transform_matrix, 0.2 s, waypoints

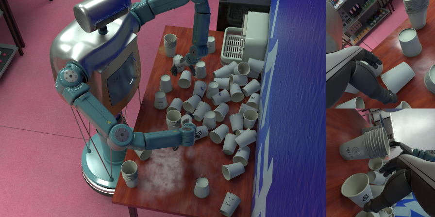R 491 46 93, 22 51 -83, -75 63 19, 82, tips 15 -2 125, 21 95 125, 4 95 126. L 283 324 94, 12 13 -98, 95 27 15, 81, tips 15 1 125, 21 -95 126, 4 -95 126. Base. Camera 977 -943 1614, -34 52 -78, 85 52 -3
right matrix: -0.622 -0.752 0.218 0.491 -0.585 0.632 0.509 0.046 -0.520 0.189 -0.833 0.093; gripper: 0.082; thumb: 0.015 -0.002 0.125; index: 0.021 0.095 0.125; middle: 0.004 0.095 0.126
left matrix: -0.282 0.952 0.119 0.283 0.955 0.267 0.131 0.324 0.093 0.151 -0.984 0.094; gripper: 0.081; thumb: 0.015 0.001 0.125; index: 0.021 -0.095 0.126; middle: 0.004 -0.095 0.126
base: 0.000 0.000 0.000

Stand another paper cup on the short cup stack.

right matrix: -0.622 -0.752 0.218 0.491 -0.585 0.631 0.509 0.046 -0.520 0.189 -0.833 0.088; gripper: 0.077; thumb: 0.015 0.001 0.125; index: 0.021 0.089 0.125; middle: 0.004 0.090 0.126
left matrix: -0.283 0.951 0.120 0.283 0.955 0.268 0.129 0.324 0.091 0.152 -0.984 0.089; gripper: 0.077; thumb: 0.015 -0.003 0.125; index: 0.021 -0.092 0.126; middle: 0.004 -0.090 0.126
